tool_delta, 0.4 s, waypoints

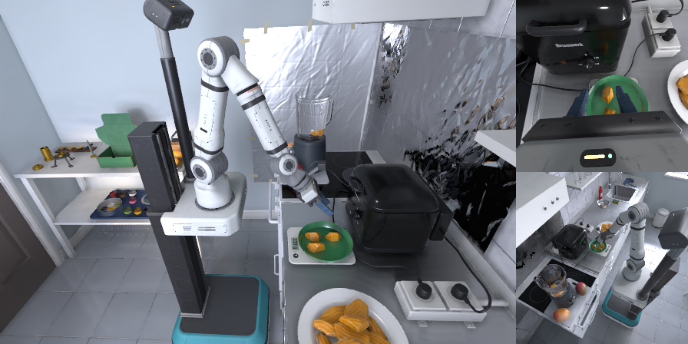R 209 584 706, 66 75 -6, -4 -5 -100, 51. Base. Camera 736, -3 52 85, 100 5 0

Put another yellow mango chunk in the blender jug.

R455514554503493504500 B500500500
